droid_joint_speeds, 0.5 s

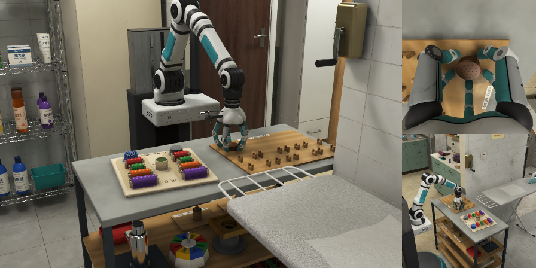R joints -5 21 107 0 52 -122, 566 47 26, 0 0 -100, -60 80 0, 64, tips 0 -40 147, 38 -12 147, 23 32 147, -23 32 147, -38 -12 147. Torso joints 529. Base. Camera 1829 -682 598, -85 40 -34, 43 90 0

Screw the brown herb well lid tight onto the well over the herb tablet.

[0.00, 0.00, 0.00, 0.00, 0.00, 0.00, 0.79, 0.000, 0.021, 0.000, -0.022, 0.007, 0.000, -0.012, -0.017, 0.000, 0.014, -0.020, -0.001, 0.022, 0.007, -0.001, 0.000, 0.000, 0.000, 0.000]
